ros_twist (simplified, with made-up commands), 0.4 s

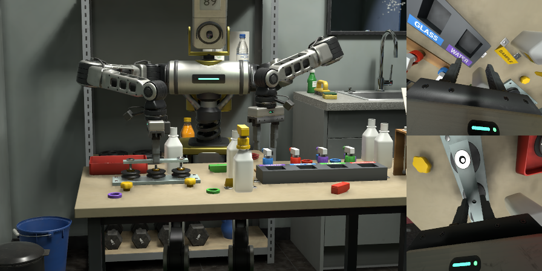R 469 -161 76, 0 0 -100, -99 -15 0, 28. L 446 179 113, 0 0 -100, 59 -80 0, 56. Base. Camera 2453 14 464, -99 -1 -16, -1 100 0

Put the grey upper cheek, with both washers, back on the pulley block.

right_twist: {linear: {x: -0.001, y: 0.001, z: -0.043}, angular: {x: 0.00, y: -0.01, z: 0.00}}
right_gripper: {position: 0.000}
left_twist: {linear: {x: 0.000, y: 0.000, z: 0.000}, angular: {x: 0.00, y: 0.00, z: 0.00}}
left_gripper: {position: 0.056}
cmd_vel: {linear: {x: 0.000, y: 0.000}, angular: {z: 0.000}}
